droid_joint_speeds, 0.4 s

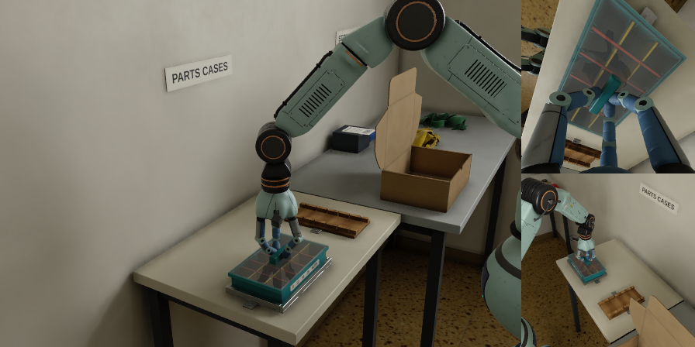R joints -26 36 94 -5 43 27, 458 241 69, -2 0 -100, 100 5 -2, 9, tips 0 -20 145, 4 7 144, -7 7 143. Torso joints 264. Base. Camera -63 1074 626, 52 -78 -35, -84 -55 -3

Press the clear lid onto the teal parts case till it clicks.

[0.00, -0.01, -0.01, 0.00, 0.02, 0.00, 0.73, 0.000, -0.062, 0.009, 0.073, 0.039, 0.017, -0.057, 0.033, 0.017, 0.000, 0.000, 0.000, 0.000]
